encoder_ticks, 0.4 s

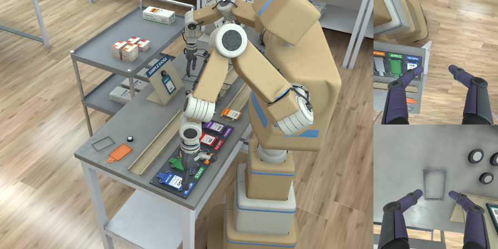R joints 86 55 -122 55 -59 17 21, 387 -568 52, 0 0 -100, 25 97 0, 55, tips 0 -36 146, 0 36 146. L joints 139 -17 146 126 36 19 73, 324 332 226, 0 0 -100, 22 98 0, 53, tips 0 35 146, 0 -35 147. Torso joints 621. Base. Camera 261 1165 1204, 7 -75 -66, -100 -8 0
3029,2671,660,2674,1382,2242,2282,55,0,-36,146,0,36,146,3627,1856,3712,3480,2453,2263,2877,53,0,35,146,0,-35,147,621,0,0,2048

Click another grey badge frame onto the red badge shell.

2966,2635,657,2599,1429,2276,2268,56,0,-36,146,0,36,146,3627,1856,3712,3480,2453,2263,2877,53,0,35,146,0,-35,147,621,0,0,2048
